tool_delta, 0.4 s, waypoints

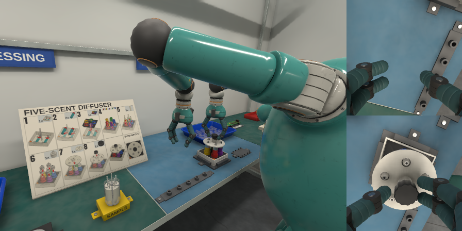R 208 307 745, 6 100 -2, 88 -6 -47, 32, tips 0 -25 145, 12 24 146, -12 24 147. L 46 305 651, 0 100 1, 81 0 -59, 39, tips 0 29 145, 12 -28 146, -12 -28 146. Base. Camera 436, 1 28 96, 100 -5 0

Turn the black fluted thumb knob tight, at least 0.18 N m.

R498500500501505398500t500501500i500500500m500500500 L500500500500500500499t500500500i500500500m500500500 B500500500
